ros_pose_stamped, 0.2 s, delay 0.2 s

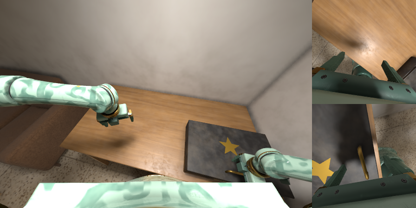R 170 -400 124, -4 0 -100, -97 24 4, 110. L 362 176 293, 18 6 -98, 24 -97 -1, 110. Base. Head 0 50. Camera 105 0 731, 64 0 -77, 0 -100 0
right_pose: {position: {x: 0.1704, y: -0.4005, z: 0.1235}, orientation: {x: 0.618, y: -0.786, z: -0.012, w: 0.017}}
right_gripper: {position: 0.1099}
left_pose: {position: {x: 0.3620, y: 0.1759, z: 0.2926}, orientation: {x: -0.989, y: -0.118, z: -0.092, w: 0.017}}
left_gripper: {position: 0.1099}
base: {forward: 0.0000, left: 0.0000, turn_left: 0.000}
head: {pan: -0.001, tilt: 0.872}

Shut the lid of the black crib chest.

right_pose: {position: {x: 0.1703, y: -0.4004, z: 0.1383}, orientation: {x: 0.618, y: -0.786, z: -0.012, w: 0.017}}
base: {forward: -0.0001, left: 0.0000, turn_left: 0.000}
head: {pan: -0.004, tilt: 0.872}
